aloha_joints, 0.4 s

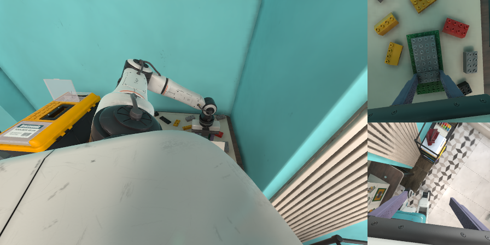R joints 133 39 -97 110 -51 98 -108, 342 -146 419, 0 0 -100, 0 -100 0, 128. L joints 62 89 -92 99 -97 61 80, 334 521 37, 1 2 -100, 92 -39 0, 62. Torso joints 379. Base. Head 73 40. Camera 93 80 609, 22 74 -64, 96 -29 0
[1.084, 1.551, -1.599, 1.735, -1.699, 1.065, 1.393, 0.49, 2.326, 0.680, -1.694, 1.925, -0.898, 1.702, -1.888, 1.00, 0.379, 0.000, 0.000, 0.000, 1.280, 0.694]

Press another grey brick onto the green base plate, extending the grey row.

[1.067, 1.531, -1.611, 1.712, -1.702, 1.036, 1.394, 0.41, 2.325, 0.670, -1.694, 1.914, -0.897, 1.704, -1.890, 1.00, 0.378, 0.000, 0.000, 0.000, 1.280, 0.694]
